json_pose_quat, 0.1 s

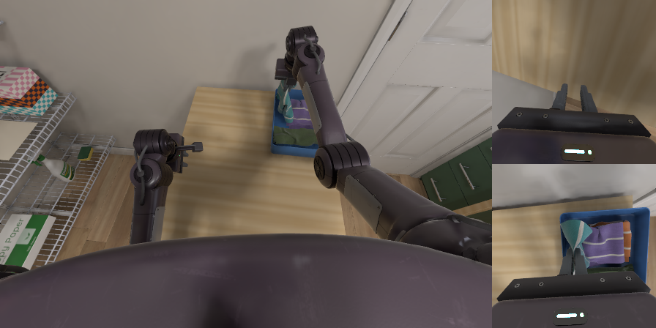R 726 -184 905, 27 -4 -96, -14 -99 0, 4. L 468 194 837, 34 -5 -94, -94 5 -34, 25. Base. Camera 121 -3 1414, 49 -2 -87, -4 -100 0
{"right": {"position": [0.726, -0.184, 0.905], "rotation": [0.009, 0.988, -0.070, 0.137], "gripper": 0.004}, "left": {"position": [0.468, 0.194, 0.837], "rotation": [0.107, -0.677, 0.715, -0.136], "gripper": 0.025}, "base": [0.000, 0.000, 0.000]}

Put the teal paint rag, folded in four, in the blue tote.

{"right": {"position": [0.727, -0.190, 0.901], "rotation": [0.000, 0.988, -0.066, 0.136], "gripper": 0.000}, "left": {"position": [0.468, 0.193, 0.836]}}
